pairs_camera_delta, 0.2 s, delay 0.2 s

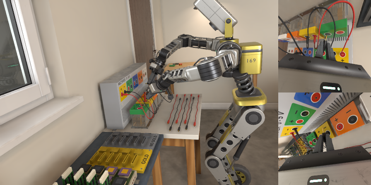R 73 -69 1461, -45 89 7, 53 21 82, 11. L 60 22 1299, -48 49 73, -78 14 -61, 11. Base. Camera 579, -11 -95 -29

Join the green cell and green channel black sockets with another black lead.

R: position x=-58 y=+14 z=-14 rotation rx=-4.3 ry=-12.9 rz=+1.4 grip=-10 | L: position x=-27 y=+7 z=+22 rotation rx=+12.4 ry=-9.6 rz=+0.9 grip=-9 | base forward=+0 left=+0 turn_left=+0.0
